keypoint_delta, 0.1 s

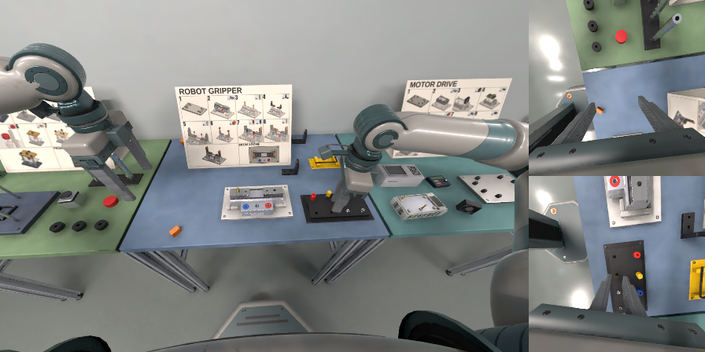R 218 447 296, 0 100 0, 21 0 98, 26. L -339 356 310, 0 100 0, -5 0 100, 99. Base. Camera 514, 0 74 67, 100 0 0

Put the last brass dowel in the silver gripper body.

R500514500 L500500500500500500500500500 B500500500
